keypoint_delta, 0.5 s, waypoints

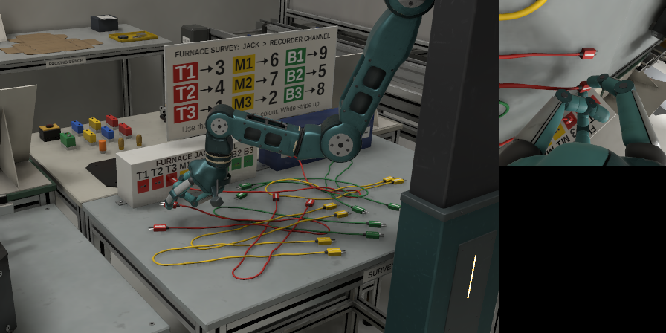R -158 680 1382, -69 72 10, -71 -70 11, 25, tips 0 29 106, 15 8 151, -14 8 150. Base. Camera 730, 1 39 92, 100 -3 0

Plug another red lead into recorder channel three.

R639457582501490539526511548t500500500i485491491m515491491 B500500500
